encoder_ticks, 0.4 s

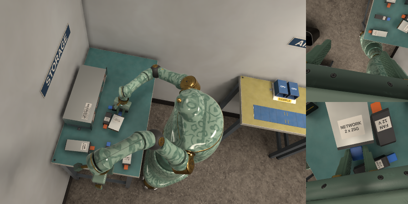R joints 58 36 -62 104 98 -98 8, 464 -108 103, 7 33 -94, 99 -17 1, 25. L joints 150 -8 105 50 -31 164 58, 432 388 610, 0 0 -100, 0 -100 0, 110. Torso joints 357. Base. Camera 331 559 1654, -4 -46 -89, -98 -15 13
2706,2458,1348,3236,3164,930,2134,25,3749,1953,3245,2622,1691,3919,2712,110,357,0,0,2048

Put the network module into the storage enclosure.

2692,2484,1356,3290,3095,937,2359,15,3749,1952,3244,2623,1693,3918,2712,110,357,0,0,2048
